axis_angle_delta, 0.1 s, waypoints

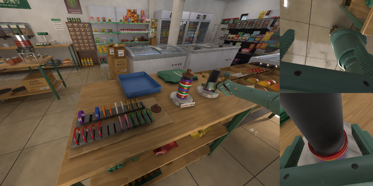R 631 -752 67, 75 -51 -42, -56 -83 0, 87. L 433 378 230, -1 0 -100, 0 -100 0, 110. Base. Head -20 34. Camera 219 -30 420, 78 -28 -56, -34 -94 0

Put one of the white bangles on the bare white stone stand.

right position: -4.7 3.4 1.7; rotation: 0.36 0.65 -0.66 0.8
left position: 0.0 0.0 0.0; rotation: 0.30 -0.95 0.08 0.4
base: 0.0 0.0 0.0
head: 0.8 0.0
